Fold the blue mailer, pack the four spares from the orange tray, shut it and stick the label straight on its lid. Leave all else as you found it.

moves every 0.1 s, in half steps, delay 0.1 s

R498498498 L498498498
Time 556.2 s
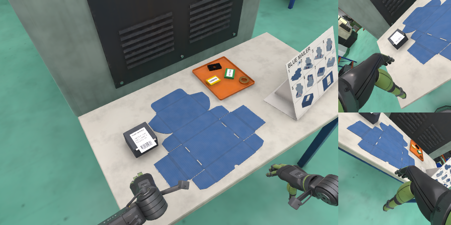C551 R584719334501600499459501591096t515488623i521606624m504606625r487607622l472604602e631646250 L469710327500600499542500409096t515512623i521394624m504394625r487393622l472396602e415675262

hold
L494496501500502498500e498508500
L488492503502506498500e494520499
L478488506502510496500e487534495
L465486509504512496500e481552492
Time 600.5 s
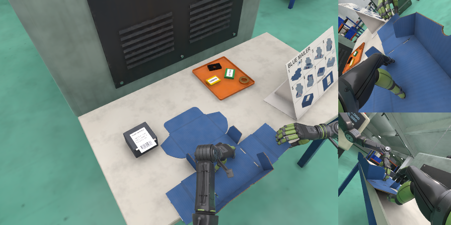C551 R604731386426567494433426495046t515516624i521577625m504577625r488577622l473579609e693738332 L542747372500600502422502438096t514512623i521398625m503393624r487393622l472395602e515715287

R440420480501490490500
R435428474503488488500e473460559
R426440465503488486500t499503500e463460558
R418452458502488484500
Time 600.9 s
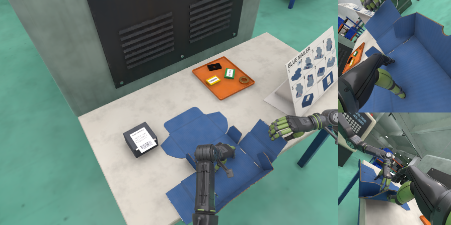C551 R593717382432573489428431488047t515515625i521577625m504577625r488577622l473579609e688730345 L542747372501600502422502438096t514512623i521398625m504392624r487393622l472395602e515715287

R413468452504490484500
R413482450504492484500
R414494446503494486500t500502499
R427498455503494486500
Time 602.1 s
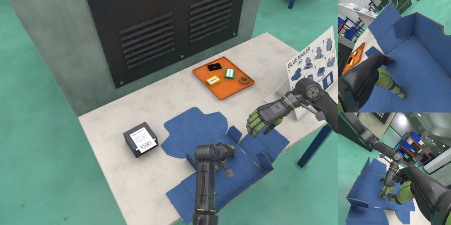C551 R570697379476597491410474466044t515518624i521577625m504577625r488577622l473579609e657702367 L542747373501600502422502438096t514512623i521398625m504392624r487393622l472395602e515715287

R461494530507488487500
Rt500499500
R500500500
hold
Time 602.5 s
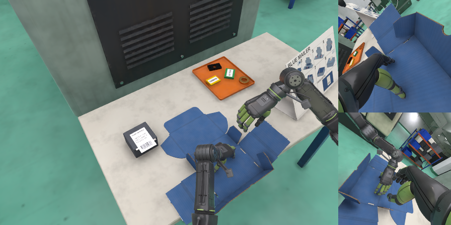C551 R564696385485599492411483458045t515517624i521577625m504577625r488577622l473579609e644692369 L542747373501600502422502438096t514512623i521398625m504392624r487393622l472395602e515715287

R498506504502500500500t500505500i500495500m500495500r500495500l500496500 L495518490496496500500
R492530523510496499500 L498498478494488501500
R486552542520492496500i500495500m500495500r500494500l500496500 L501480468496480502500
R485562550524490496500t500503500i500496500m500496500l500496500 L506478457498472500500
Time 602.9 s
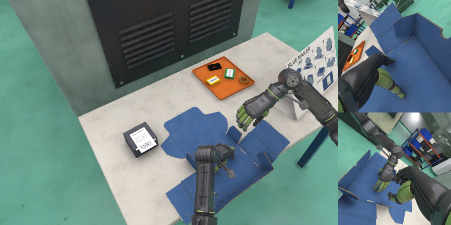C551 R563701389485599497411486456037t515521624i521573625m504573625r488573622l473576609e644693368 L542746370500600500425500433096t514511623i521398625m503393625r487393622l472395602e514716285

R486562548524490496500t500503500m500499500 L512486453500466500500t501501500i500496499m501500500
R488564545524490496500t501515497i500492498m500496499 L512504455500468500500
R488568543522492498500t500504499i500497499m500498499 L511514465500476500500
R490576537514494499500t501513497i500492498m500495499 L504526482500486498500
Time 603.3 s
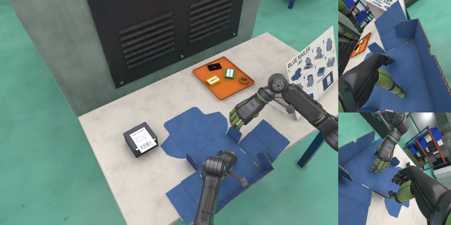C551 R560715400488599513415497448023t516530623i521566624m504569625r488570622l473572609e639694368 L544745361500600501442500418096t515512623i521395624m504394625r487393622l472395602e509721276

R490572525508498499500t499493502i500504501m500501501 L501530494
R495542513 L500526496
R498514502502500500500 Lm499499501
hold
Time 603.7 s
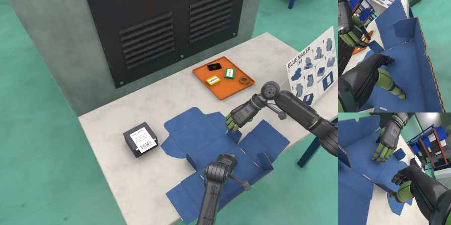C551 R559727405489598517416500446025t515528624i521568625m504569625r488570622l473572609e637698366 L544747360501600502446503416096t514514622i521394624m505395624r487393622l472395602e508724273

L498524496t501498501
Lm499498502
Lt501497501
R500496500 Lt502497501m498498502
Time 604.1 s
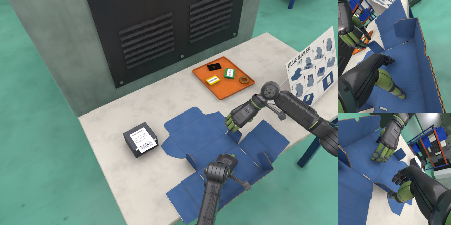C551 R559727405489598518416500446030t515525625i521569625m504569625r488570622l473572609e637698366 L544746361501600503446503416096t514514622i521394624m505395625r487393622l472395602e508724273

L498526496494500503500t502496501
Lm498497501
hold
hold
R498516504t500506500i500496500m500495500r500494500l500495500 Lt502495502
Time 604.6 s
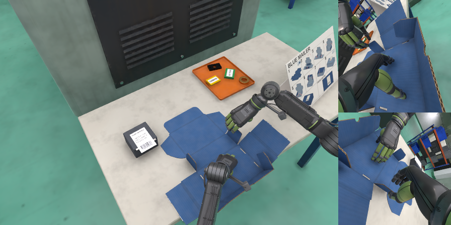C551 R559727405489598518416500446030t515525625i521569625m504569625r488570622l473572609e636698366 L544746360501600503445503416096t515514622i521394624m505394626r487393622l472395602e508724273

R497532506 L500526498m497497500
R497540508t500506500i500496500m500495500r500494500l500495500
R499536508t500505500i500496500m500495500r500494500l500495500
R498522504t500505500i500496500m500495500r500494500l500495500 Lt502495502
